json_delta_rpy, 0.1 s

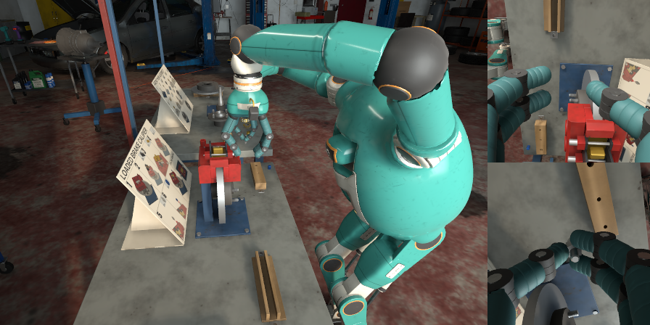R 426 -265 199, 1 1 -100, -96 26 -1, 0, tips 0 -8 145, 12 9 146, -12 8 146. L 460 169 364, 1 0 -100, 100 1 1, 30, tips 0 24 145, 12 -23 147, -12 -23 147. Base. Camera 525 795 686, -8 -87 -49, -100 9 -1

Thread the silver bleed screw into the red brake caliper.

{"right": {"position": {"x": 12.5, "y": 14.6, "z": 17.7}, "rotation": {"roll": -0.2, "pitch": 0.0, "yaw": 3.3}}}
